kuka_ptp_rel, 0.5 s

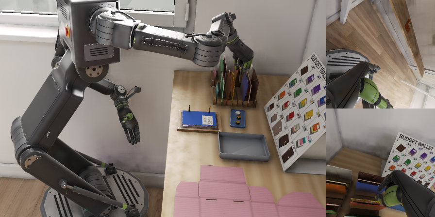R joints 82 41 -85 94 -128 83 -76, 586 -208 939, 9 25 -97, 71 -69 -11, 0, tips 15 36 125, 16 58 126, 6 43 74, -10 41 66, -21 39 59. L joints -19 8 -19 81 67 -59 33, 176 -23 607, -40 -91 -8, -52 16 84, 96, tips 15 12 123, 21 -106 124, 4 -106 125, -13 -107 122, -28 -104 102. Torso joints 411. Base. Camera -338 -1427 1616, 37 78 -51, 91 -41 3

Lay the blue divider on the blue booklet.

R: PTP_REL {A1 -0.29, A2 -7.47, A3 -3.10, A4 -10.69, A5 -4.19, A6 -7.80, A7 -10.97}
